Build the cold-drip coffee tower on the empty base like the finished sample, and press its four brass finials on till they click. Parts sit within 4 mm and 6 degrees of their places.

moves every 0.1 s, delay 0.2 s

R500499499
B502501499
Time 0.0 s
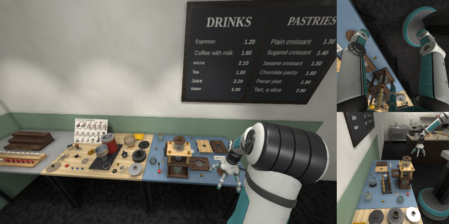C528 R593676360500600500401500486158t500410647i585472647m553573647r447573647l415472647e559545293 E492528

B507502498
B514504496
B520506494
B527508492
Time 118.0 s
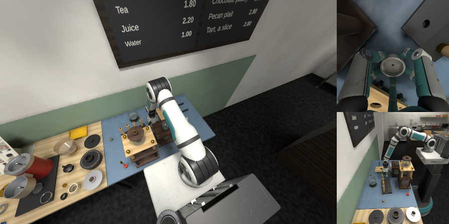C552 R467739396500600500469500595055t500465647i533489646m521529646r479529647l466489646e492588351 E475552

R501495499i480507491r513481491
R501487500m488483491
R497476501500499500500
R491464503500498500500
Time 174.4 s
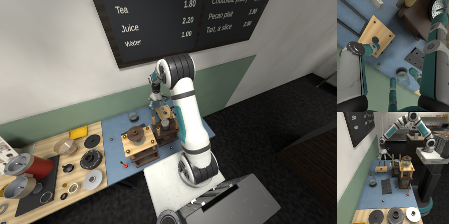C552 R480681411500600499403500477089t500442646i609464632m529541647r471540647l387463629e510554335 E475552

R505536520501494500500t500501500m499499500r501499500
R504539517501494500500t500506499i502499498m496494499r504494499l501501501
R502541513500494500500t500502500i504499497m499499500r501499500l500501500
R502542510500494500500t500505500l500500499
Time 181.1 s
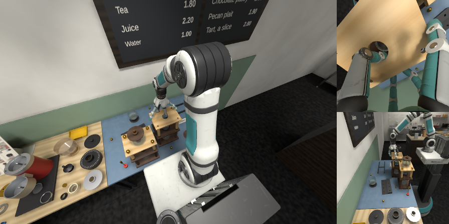C552 R491663379501600497458503591051t500466645i602467637m518528645r482528645l397467637e521536308 E475552

R501504499500500500500
R502504499
R502505499m499470487r501470487
R501505499
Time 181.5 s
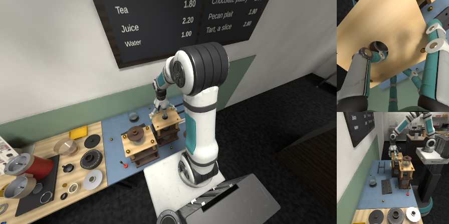C552 R491666379501600497459503591051t500466646i602467637m518528645r482528645l397467637e520537309 E475552

R501504499
R501504500t500535479m500470487r500470488
R502504500
hold
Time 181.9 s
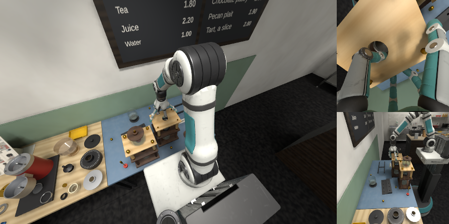C552 R491669379501600497459503591051t500466646i602467637m519528645r481528645l397467637e519537311 E475552

hold
R501499500
Rm501470488r498470488
hold
hold
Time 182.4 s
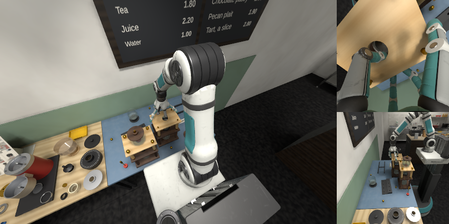C552 R491669379501600497459503591051t500465646i602467637m519527645r482527645l397467637e519538311 E475552

Rt500531483i496502503m497475489r503475490l505501503
Rt500514494i498501502m497491497r502491497l502501502
Rt500499500i499500500m501500500r499500500l500501500
Ri499500500m501500500r499500500l501500500
Rm502500500r499500500l501500500
Rt500500499m502500500r499500500
Rt500499500m502501500r498501500l501500501
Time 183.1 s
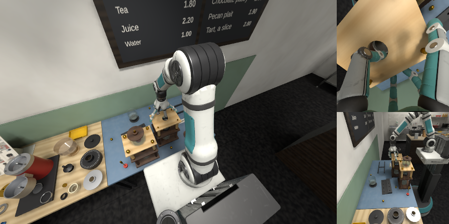C552 R491669379501600497459503591055t500462646i603466637m519529645r481529645l397467637e519538311 E475552

Rt500495500i502500499m505506500r494505500l499499499
Rt500491501i505499497m508509501r492509501l495498497
Ri507498495m506507501r494507501l493497494
Rt500496500i506498495l493498494
Ri505498496
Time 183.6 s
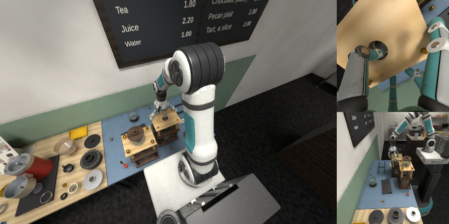C552 R491669379501600497459503591070t500456646i606466635m525535646r475535646l393465634e519538311 E475552

Rl496499496
R502496498i502499498l496499496
R502491498
R501485498
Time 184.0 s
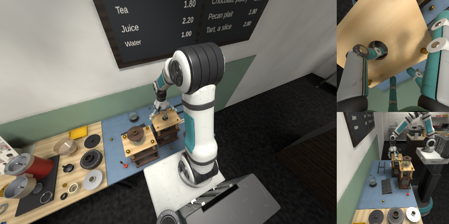C552 R491669379501600497459503591075t500454646i613463629m527537646r474537646l392465633e519538311 E475552

R501481499
R501486500
R501494500i502499498l496499496
hold
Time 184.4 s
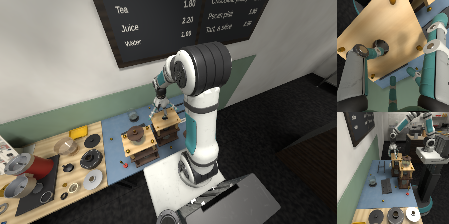C552 R491663379501600497459503591076t500454646i609464632m527537646r474537646l392465633e521536308 E475552

hold
Rt500499501i502500498m501501501r499501501l497499497
Rt500490503i497501502m506508503r494508503l502500501
Rt500478504i488504508m515520503r485520503l511503507
Rt500465501i482506511m522530501r478530501l518506511
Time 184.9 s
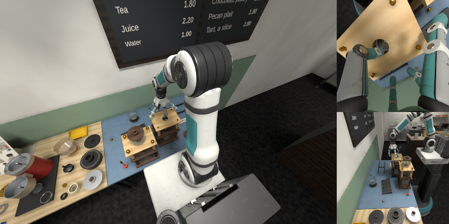C552 R491662379501600497459503591076t500454646i609464633m527537646r474537646l392465634e521536307 E475552

Rt500468498i483506509m521528498r479528498l517506509
Ri490503504m513518496l510503504
Rt500490497i497501500r494508497l503501500
Ri502499497l498499497
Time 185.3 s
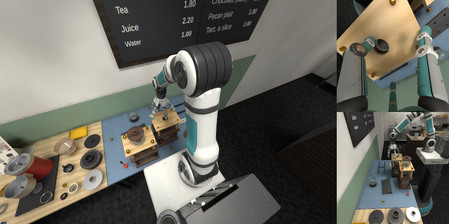C552 R491663379501600497459503591144t500420649i589471647m547565650r453565649l412471647e521536307 E475552

Rt500497499
Rt500499500i503499497
Rt500503500i502500498m499499500r500499500l498500498
R498494501t500508500i497501499m497496500r503496500l503501499
